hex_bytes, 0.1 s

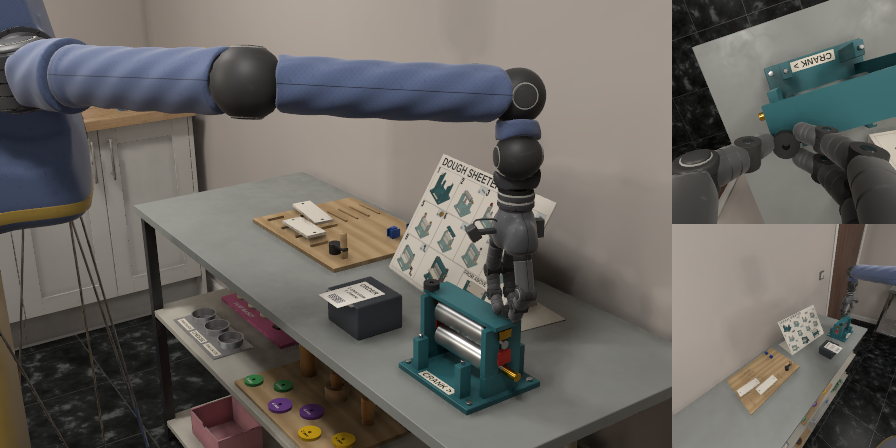R 278 637 1322, 0 100 0, -19 0 98, 18, tips 0 -21 176, 15 19 178, -15 20 178. Base. Camera 812, -1 34 94, 100 3 0

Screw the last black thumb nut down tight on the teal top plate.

8048058007F57F9A3EFA4800800800800800800800800800800800800
